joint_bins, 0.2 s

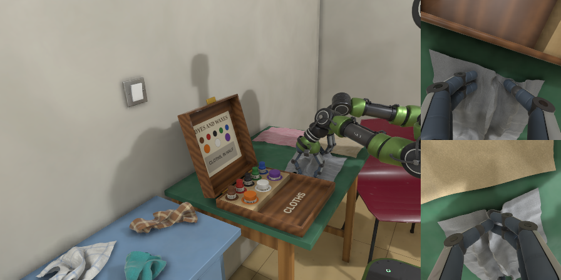R joints -24 -7 111 -24 -72 -143, 454 -102 813, 0 0 -100, -98 22 0, 0, tips 0 -4 142, 12 8 145, -12 6 145. L joints -25 -7 108 -24 -70 -141, 451 91 797, -1 0 -100, 98 20 -1, 45, tips 0 31 145, 12 -32 147, -12 -31 146. Torso joints 625. Base. Camera 68 1128 1357, 61 -72 -34, -78 -61 -10

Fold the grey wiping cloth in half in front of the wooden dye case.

128 128 128 128 128 128 0 128 128 128 128 128 128 128 128 128 128 128 128 128 128 128 81 128 124 127 128 131 127 128 131 128 128 128 128 128
